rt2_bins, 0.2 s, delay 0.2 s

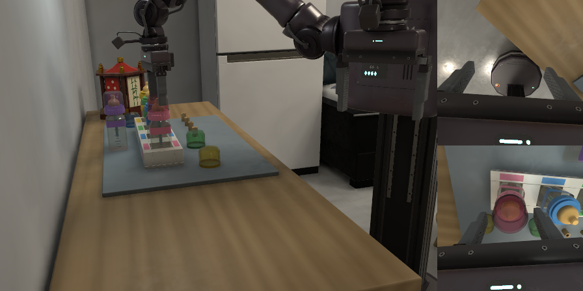R 461 -466 182, 0 0 -100, -45 -89 0, 72. L 502 103 230, 0 0 -100, 0 -100 0, 110. Base. Camera 1180 332 384, -73 -61 -30, -63 77 -3

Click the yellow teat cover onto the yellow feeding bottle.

0 127 131 139 128 128 132 88 128 128 128 128 128 128 0 128 128 128
